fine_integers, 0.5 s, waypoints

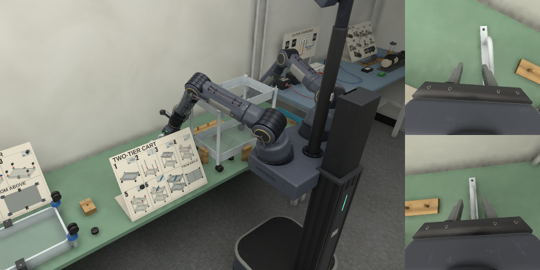R 726 -287 806, 67 0 -74, -1 -100 -1, 45. L 671 326 804, 44 17 -88, 35 -94 0, 45. Base. Camera -634 1050 1791, 67 -50 -55, -60 -80 -1
72635,-28705,80580,-29303,202,-11296,4487,67086,32622,80421,-29193,-5196,-7270,4487,0,0,0

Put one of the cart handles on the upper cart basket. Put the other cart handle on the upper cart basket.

72716,-28679,80505,-29308,205,-11290,4487,67181,32652,80360,-29192,-5198,-7272,4487,838,269,83
